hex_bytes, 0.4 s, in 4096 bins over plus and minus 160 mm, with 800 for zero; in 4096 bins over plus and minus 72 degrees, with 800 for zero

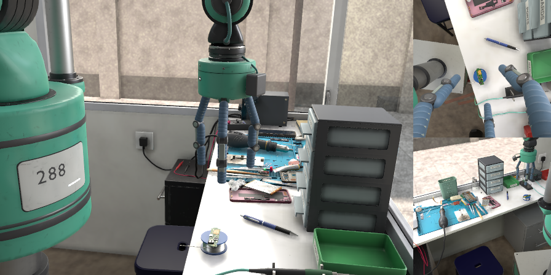R 39 272 711, 1 100 1, 92 -2 38, 94. Camera 431, 1 29 96, 100 -2 0

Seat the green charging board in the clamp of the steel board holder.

7F271C99E806802478441
